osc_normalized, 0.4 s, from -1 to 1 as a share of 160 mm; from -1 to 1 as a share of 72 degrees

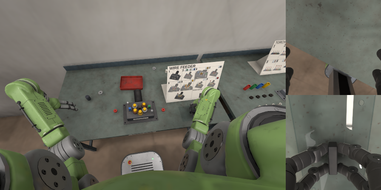R 390 -446 23, 0 0 -100, -100 1 0, 9, tips 18 -13 146, 18 12 146, -18 11 146, -18 -13 147. L 419 422 205, 0 0 -100, 49 -87 0, 126, tips 18 74 147, 18 -74 147, -18 -74 147, -18 74 147. Base. Head -8 58. Camera 101 -10 825, 52 -7 -85, -14 -99 0

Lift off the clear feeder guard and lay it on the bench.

[0.000, 0.000, 0.000, 0.000, 0.000, 0.000, 0.08, 0.000, -0.192, 0.028, 0.000, 0.142, 0.040, 0.000, 0.106, 0.028, 0.000, -0.097, 0.023, 0.000, 0.000, 0.000, 0.000, 0.000, 0.000, -1.00, 0.000, 0.000, 0.000, 0.000, 0.000, 0.000, 0.000, 0.000, 0.000, 0.000, 0.000, 0.000, 0.000, 0.000, 0.000, 0.000, 0.000]
